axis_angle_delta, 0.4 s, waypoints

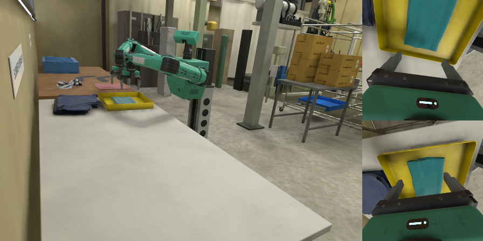R 547 -159 146, 0 4 -100, -100 -4 0, 110. L 536 68 150, 0 -4 -100, -100 -4 0, 110. Base. Camera 1064 1700 513, -48 -81 -32, -87 48 9

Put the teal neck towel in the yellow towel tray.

right position: -5.8 -0.6 7.8; rotation: -0.72 0.39 -0.58 0.1
left position: -8.0 9.3 8.0; rotation: 0.42 0.91 0.03 0.4
base: 0.0 0.0 0.0
